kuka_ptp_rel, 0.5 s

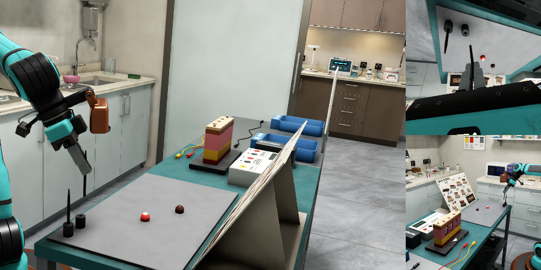R joints 23 -24 119 26 71 -66, 473 -77 150, 39 29 -88, -60 80 0, 5. Camera 1084 -755 480, -42 87 -25, 88 46 10

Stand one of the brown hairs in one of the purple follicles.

PTP_REL {A1 -2.53, A2 -0.42, A3 -2.46, A4 -1.13, A5 1.68, A6 4.43}
GRIP(0.2)
